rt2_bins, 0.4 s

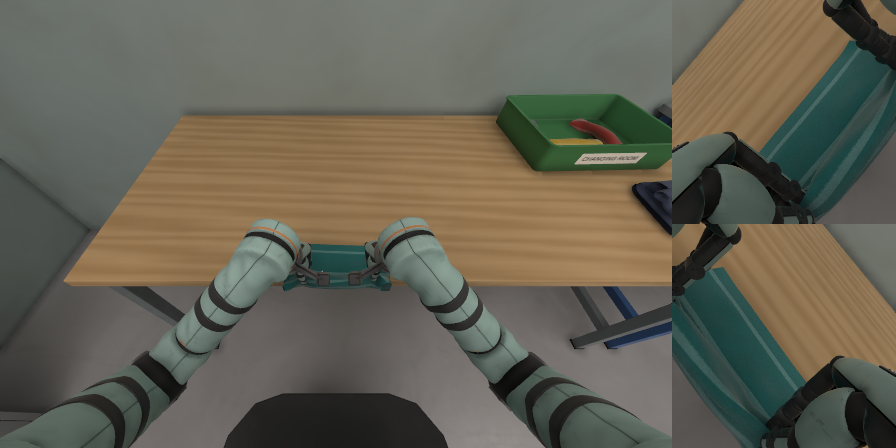R 403 -77 50, -19 0 -98, 97 14 -18, 0, tips 11 32 105, 14 44 106, 2 42 106. L 401 69 49, -19 0 -98, -97 13 19, 0, tips 15 -29 106, 22 -40 105, 5 -42 106. Base. Head 0 43. Camera 151 0 541, 62 0 -78, 0 -100 0

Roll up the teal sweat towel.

0 138 129 126 128 180 128 255 128 128 128 128 128 128 128 128 128 139 128 126 128 180 130 255 128 128 128 128 128 128 128 128 128 128 128 128 128 128
